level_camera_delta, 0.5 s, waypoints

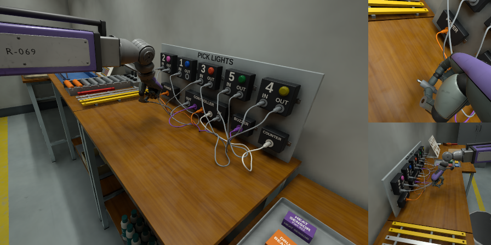R -146 297 731, -19 97 -12, 35 18 92, 0, tips 19 37 105, 19 57 103, 7 32 69, -8 29 64, -17 31 56. Base. Camera 390, 3 46 89, 100 -6 0

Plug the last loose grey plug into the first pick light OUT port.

R522466513507570505501t504527477i506477480m500500500r499500499l500500501
